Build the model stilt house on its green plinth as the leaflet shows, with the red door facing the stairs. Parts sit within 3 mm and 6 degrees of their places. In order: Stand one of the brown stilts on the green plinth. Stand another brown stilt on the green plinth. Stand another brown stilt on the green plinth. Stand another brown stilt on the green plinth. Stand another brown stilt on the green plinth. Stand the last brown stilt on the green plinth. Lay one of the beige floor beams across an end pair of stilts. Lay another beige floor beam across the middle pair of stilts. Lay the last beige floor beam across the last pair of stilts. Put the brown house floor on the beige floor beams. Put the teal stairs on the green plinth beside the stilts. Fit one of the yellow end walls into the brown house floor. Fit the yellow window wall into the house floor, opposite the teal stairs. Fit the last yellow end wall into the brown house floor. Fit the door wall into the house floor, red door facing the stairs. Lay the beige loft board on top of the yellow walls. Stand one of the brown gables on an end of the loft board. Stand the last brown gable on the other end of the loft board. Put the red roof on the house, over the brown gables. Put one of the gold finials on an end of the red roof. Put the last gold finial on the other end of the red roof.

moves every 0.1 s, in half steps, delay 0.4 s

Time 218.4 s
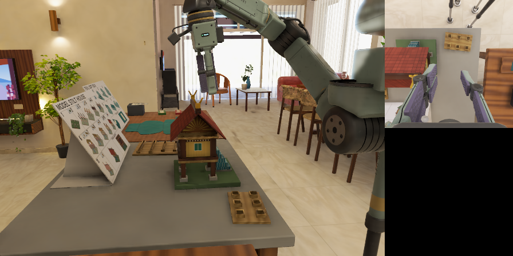C514 R512514425514599502506501400045e574483473

hold
hold
R500500500
hold
hold
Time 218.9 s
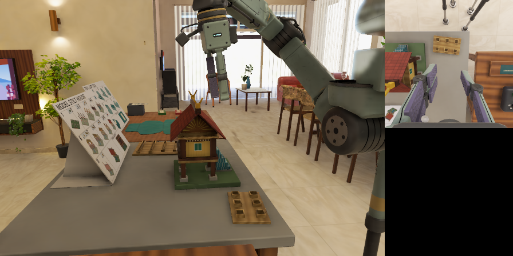C514 R517515412514599501506501400045e569483471

hold
hold
hold
hold
hold
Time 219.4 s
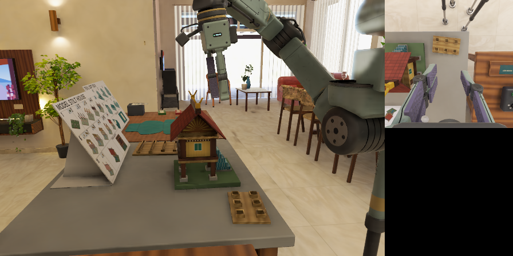C514 R517515412514599501506500400045e569483471

hold
hold
hold
hold
hold
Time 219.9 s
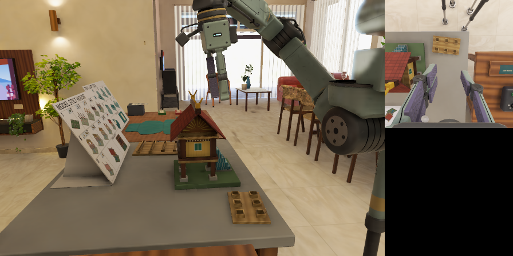C514 R517515412514599501506500400045e569483471

done
